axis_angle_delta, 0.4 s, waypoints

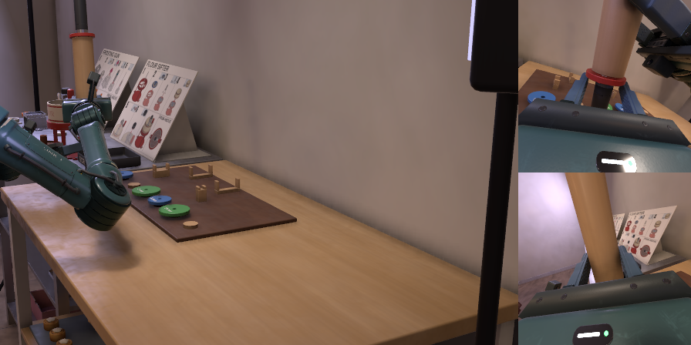R 556 -98 237, 76 65 8, 65 -76 1, 49. L 541 -116 131, 57 -79 23, -82 -53 20, 56. Base. Camera -820 -1267 508, 86 44 -25, 45 -89 0

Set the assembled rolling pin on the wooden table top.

right position: -0.1 0.0 0.3; rotation: 0.58 -0.79 0.18 0.3; gripper: 3.8
left position: -1.6 2.3 -0.6
base: 0.0 0.0 0.0
